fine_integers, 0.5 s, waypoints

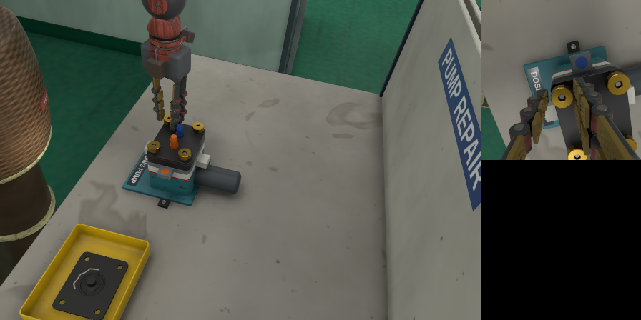R 511 -129 151, 0 0 -100, 84 -54 0, 32. Camera 525 -852 737, 16 69 -71, 99 -13 10
51095,-12853,15146,-27522,-15142,0,3184

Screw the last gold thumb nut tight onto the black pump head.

51104,-12888,15184,-15237,-27463,17,3187
